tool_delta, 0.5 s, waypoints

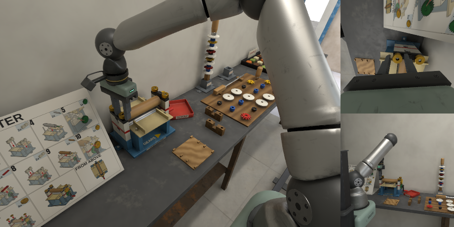R -147 392 494, 0 100 0, -82 0 57, 36. Base. Camera 569, 1 62 78, 100 -2 0

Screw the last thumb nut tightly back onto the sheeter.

R500501500500500467500 B500500500
